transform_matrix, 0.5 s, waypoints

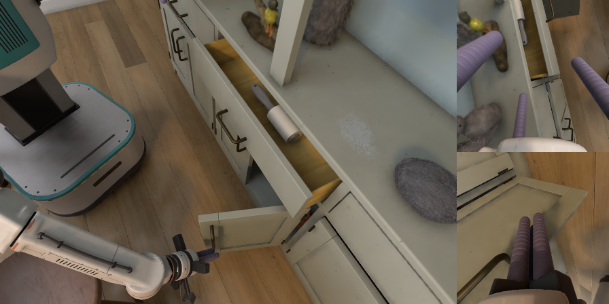R 804 2 294, 30 63 -72, 9 -77 -63, 8. L 427 389 809, 68 -8 -73, -45 -83 -32, 116. Camera 921 -99 1134, -31 43 -85, 80 60 2
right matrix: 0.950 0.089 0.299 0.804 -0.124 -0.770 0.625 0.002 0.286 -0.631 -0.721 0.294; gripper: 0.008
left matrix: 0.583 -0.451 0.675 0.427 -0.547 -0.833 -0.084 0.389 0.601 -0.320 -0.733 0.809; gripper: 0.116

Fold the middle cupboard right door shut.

right matrix: 0.946 0.065 0.318 0.790 -0.158 -0.764 0.625 0.014 0.284 -0.642 -0.713 0.294; gripper: 0.000
left matrix: 0.583 -0.451 0.676 0.427 -0.547 -0.833 -0.083 0.389 0.601 -0.322 -0.732 0.809
